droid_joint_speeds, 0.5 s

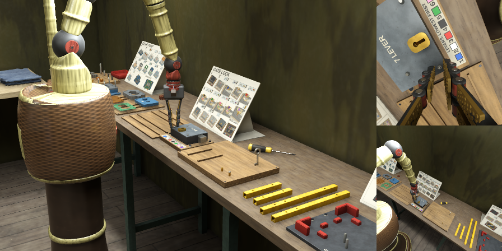R joints -11 21 44 99 -1 16 -67, 483 84 73, 0 0 -100, -98 20 0, 15. Torso joints 410. Base. Camera -19 -1983 801, 25 91 -33, 96 -27 -1

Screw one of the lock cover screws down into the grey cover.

[0.01, -0.02, 0.01, 0.04, 0.01, -0.03, -2.21, 0.88, 0.000, 0.000, 0.000, 0.000]
